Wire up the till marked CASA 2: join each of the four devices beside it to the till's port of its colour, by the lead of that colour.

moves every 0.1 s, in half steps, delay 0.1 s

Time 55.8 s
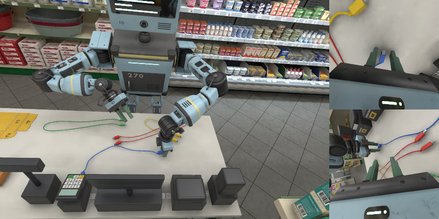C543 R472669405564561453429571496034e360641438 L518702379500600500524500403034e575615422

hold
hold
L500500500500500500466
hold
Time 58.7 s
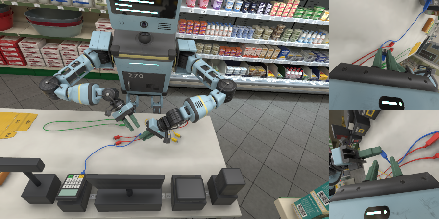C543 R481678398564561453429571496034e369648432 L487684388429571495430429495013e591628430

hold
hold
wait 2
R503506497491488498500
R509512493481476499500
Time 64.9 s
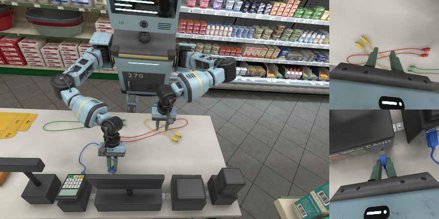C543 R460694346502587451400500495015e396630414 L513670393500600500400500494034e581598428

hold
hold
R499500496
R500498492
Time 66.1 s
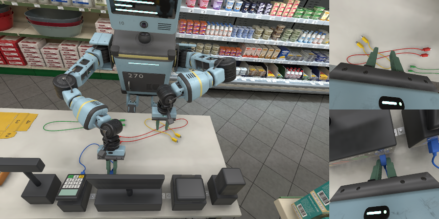C543 R461693342502587451400500495015e398630413 L513670393500600500400500494034e581598428

R502500468
R500500471
hold
hold
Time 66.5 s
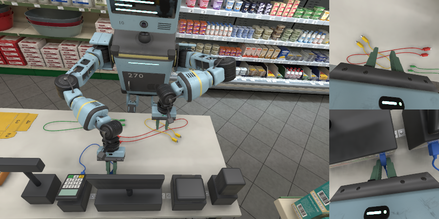C543 R461693341502588452400500495015e400631413 L513670394500600499400500494034e581598428

R500500492
R498500501
R499500504
hold
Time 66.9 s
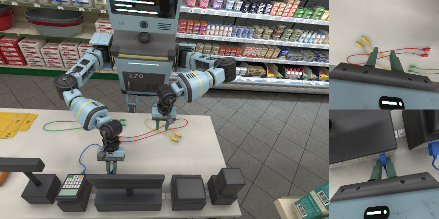C543 R461693341502587451400500495015e399631413 L513670393500600500400500494034e581598428

hold
R501500502500500500519
hold
hold
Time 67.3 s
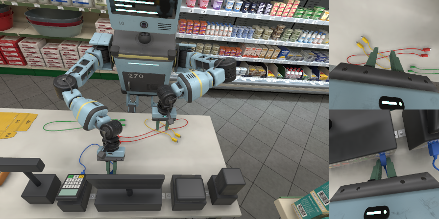C543 R461693341502587450400500495019e399631413 L513670393500600500400500494034e581598428

hold
R501496502 L502502499502498499500
R500478516 L513510503502486499500
R502458531 L524520506500474500500
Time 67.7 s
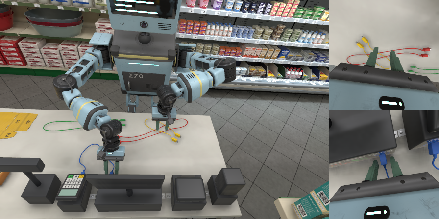C543 R461693341502587450400500495034e398631413 L513670393500600500400500494034e581598428

R506450538501496496500e471470508 L531526506500466500500
R510456543503492489500e460474513 L533528505500464500500
R509468541505488480500 L531528506500464500500
R511480539505484474500 L531530506500462500500
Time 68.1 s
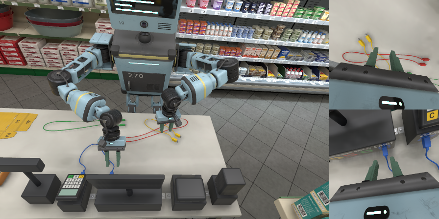C543 R462683349507587451400504492034e392625415 L519675394500600500404500471034e585600430

R515482537505482472500 L531528506500464500500e522506511
R518482543505480472500 L533528505500464500500e520504511
R519480547505480472500 L533528505500462500500e520506511
R519482547507480473500 L533528505500462500500
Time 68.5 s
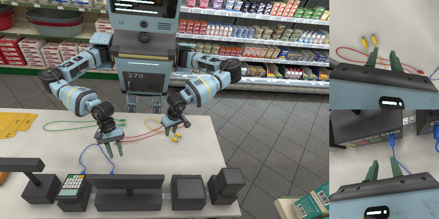C543 R465679358531585457405524480034e381627420 L526682395500600500416500445034e590601433

R519482545509480473500 L533528505500464500500
R519482545509480473500 L533528505500464500500
R519482545511482474500 L529526506502466499500
R519480547511480474500e478510517 L524520506500472500500
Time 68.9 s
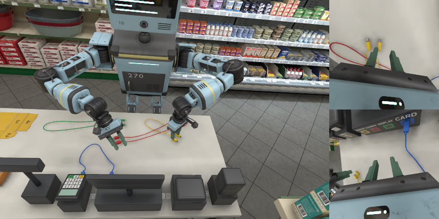C543 R469675368553578468416544469034e373631425 L533688397500600500435500424034e595604435

R519482547511480474500 L515512502500484500500
R517482545513482473500 L506506500500492500500
R516484541512484476500 L502502499
R513486532509486481500
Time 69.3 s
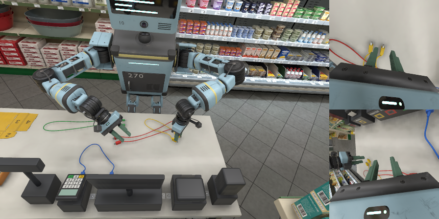C543 R473671378571568483431563463034e368634428 L537691397500600500447500415034e597606437

R510492520505490488500
R505498509503496495500
hold
hold
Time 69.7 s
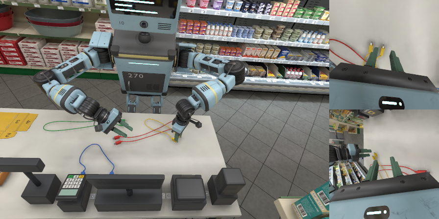C543 R475669383579561491441571461034e367637430 L537691397500600500447500415034e597606437

R500500500
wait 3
L501522502
L501544504
L503548503e493520490
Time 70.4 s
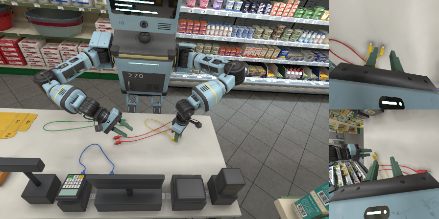C543 R475669383579561491441571462034e367637430 L537692397500600500447500415034e597606436

L502538499e491514490
L500524500
L498512501
L500504500
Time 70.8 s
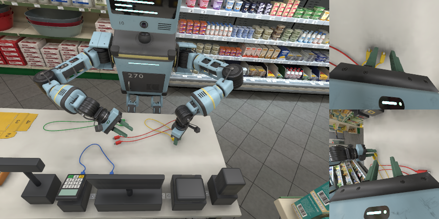C543 R475669383578561491441571462034e367637430 L537701398500600500447500415034e596610435

hold
L500500500500500500466
hold
hold
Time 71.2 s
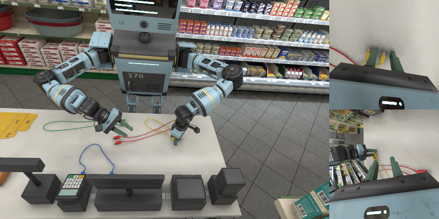C543 R475669383579561492441571462034e367637430 L537702398500600500447500415031e596610435

hold
hold
hold
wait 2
L495470497
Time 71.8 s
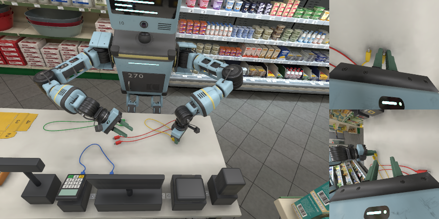C543 R475669383578561492441571462034e367637430 L537702398500600500447500416011e596610434

L488444493498502501500
L478444488493506506500
L468456484486510510500
L461466478480512516500e504488507
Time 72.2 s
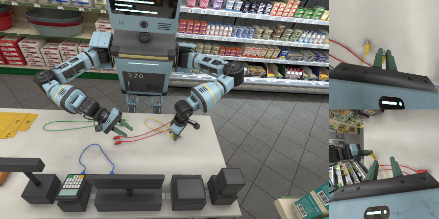C543 R475669383579561491441571462034e367637430 L533692396497600496444495417011e596607436

L453472474476516519500e506494507
L450478470474518520500e501498502
L446484470474516520500e499504498
L443486468475516522500
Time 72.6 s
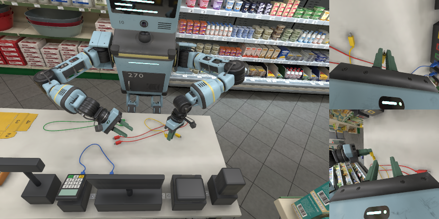C543 R475668383578561492441571462034e367637430 L523686390482596480437473427011e597605437

L446492470477516521500
L445490468475516524500
R504504499 L444496470478518525500
R522520498 L445500468480518524500
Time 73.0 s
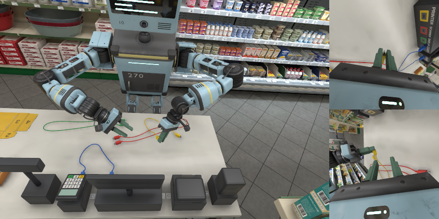C543 R475669383578561491441571462034e367637430 L510684384463587467435451442011e596609435

R545534496 L445500468480516524500e490528488
R552540494 L453502472481514522500
R546536495 L461502478485512519500
R529524498 L475502486491506511500
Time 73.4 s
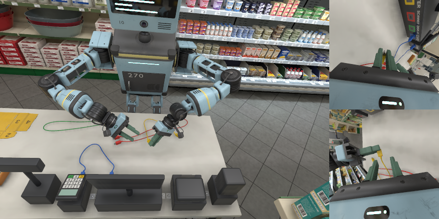C543 R484676382579561492441571462034e373640426 L499684377445574462439433458011e595615433

R512508499 L490498494495502504500
hold
hold
hold
hold
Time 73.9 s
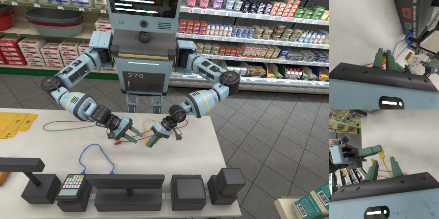C543 R487678382579561492441571462034e377642425 L497684376442571460441429461011e594618432

hold
hold
L502502499
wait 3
R523512500498496499500
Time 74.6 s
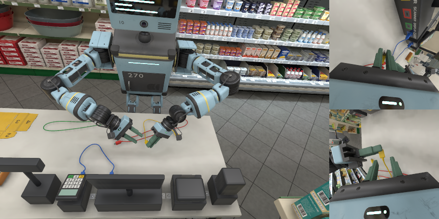C543 R487678382579561492441571462034e377642425 L497685376442571460441429461011e594618432

R545522498497494497500e534514482
R549528499
R539526497
R522516498
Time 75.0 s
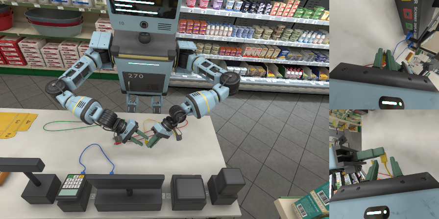C543 R495682382580560493443571459034e382645422 L497685376442571460441429461011e594619432

R508508500
R502502499
hold
hold
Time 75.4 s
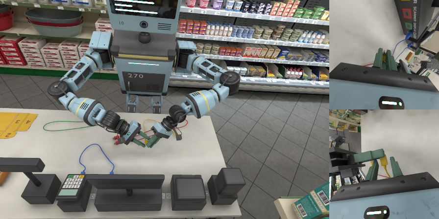C543 R497684382580560493443571459034e385646421 L497684376442571460441429461011e594619432

R500500500500500500466
hold
hold
hold
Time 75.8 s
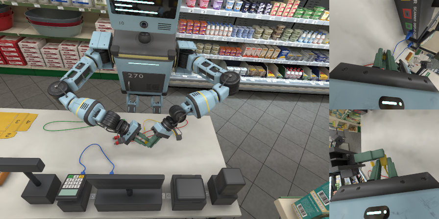C543 R498684382580560493443571459017e385646421 L497685376442571460441429461011e594619432

hold
hold
L500500500501500502523
hold
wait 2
